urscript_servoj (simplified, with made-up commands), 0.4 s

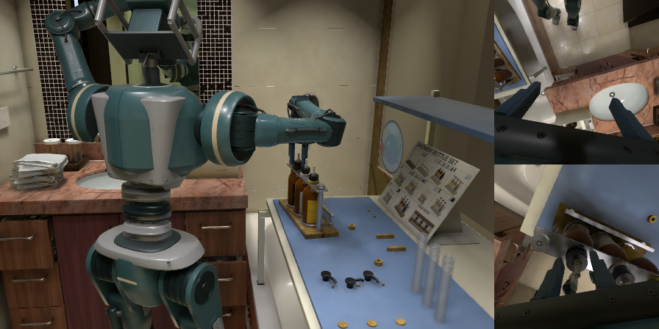R joints 81 32 -76 72 -100 97 54, 566 -210 1053, 0 0 -100, -28 -96 0, 41. L joints -16 142 54 89 143 -109 42, 347 231 1414, 0 0 -100, 0 100 0, 110. Torso joints 492. Base. Camera -816 -667 1462, 87 41 -28, 43 -90 0
right: servoj([1.4206, 0.5655, -1.3285, 1.2590, -1.7459, 1.6859, 0.9487])
right: rq_move(160)
left: servoj([-0.2743, 2.4804, 0.9380, 1.5554, 2.4961, -1.9045, 0.7270])
left: rq_move(0)
set_torso([0.492])
set_base([0.000, 0.000, 0.0000])

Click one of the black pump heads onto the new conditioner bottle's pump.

right: servoj([1.4366, 0.5631, -1.3230, 1.2563, -1.7383, 1.7044, 0.9498])
right: rq_move(158)
left: servoj([-0.2738, 2.4796, 0.9379, 1.5565, 2.4960, -1.9043, 0.7273])
